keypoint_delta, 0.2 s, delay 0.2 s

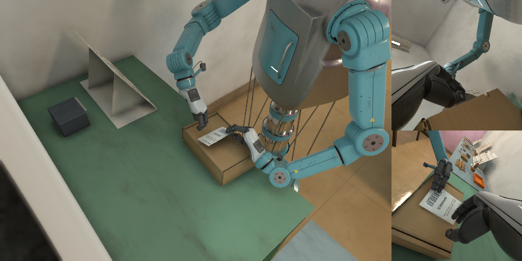R 24 721 696, 5 100 3, 42 0 -91, 25, tips 15 26 125, 21 67 125, 4 67 125. L 139 741 669, -71 32 63, 20 95 -25, 0, tips 16 -39 124, 22 -50 126, 4 -52 126. Base. Camera 849, 1 74 67, 100 -2 0

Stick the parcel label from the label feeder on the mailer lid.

R527526460498500505501500496t500500500i500499500m500499500 L500500499t501493498i499505498m500501499 B500500500
